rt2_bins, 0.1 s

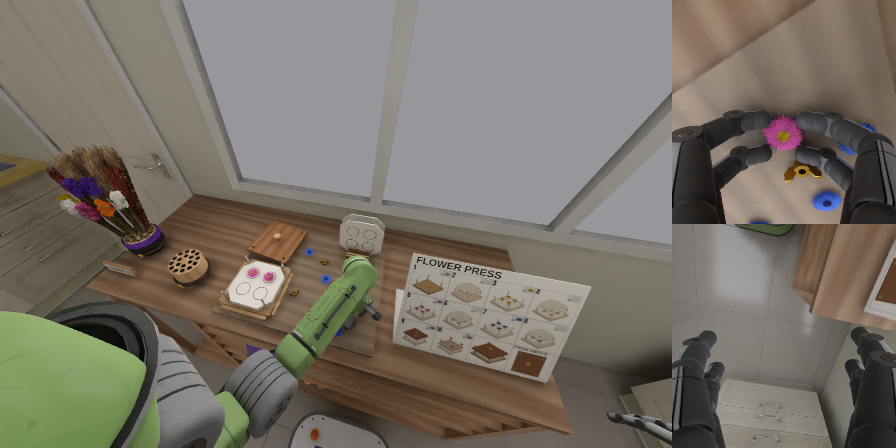R 237 -553 153, 0 0 -100, 98 22 0, 126, tips 18 -74 147, 18 74 147, -18 74 147, -18 -74 147. L 436 46 12, 0 0 -100, -86 50 0, 21, tips 18 18 131, 18 -19 131, -18 -19 131, -18 19 131. Base. Camera 111 19 755, 69 18 -70, 25 -97 0

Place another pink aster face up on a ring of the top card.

0 128 128 128 128 128 128 0 128 128 128 128 128 128 128 128 128 128 128 128 128 128 128 128 128 128 214 128 128 128 128 129 128 128 129 128 128 127 128 128 128 128
